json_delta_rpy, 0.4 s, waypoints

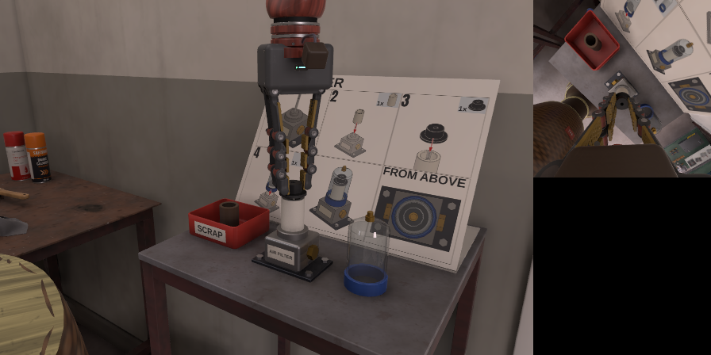R 505 121 138, 0 0 -100, 94 -33 0, 24. Camera 154 -320 305, 54 79 -29, 82 -57 0

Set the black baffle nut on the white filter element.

{"arm": {"position": {"x": -0.2, "y": 0.4, "z": -3.3}, "rotation": {"roll": 0.3, "pitch": -0.1, "yaw": -19.5}, "grip": 0.12}}
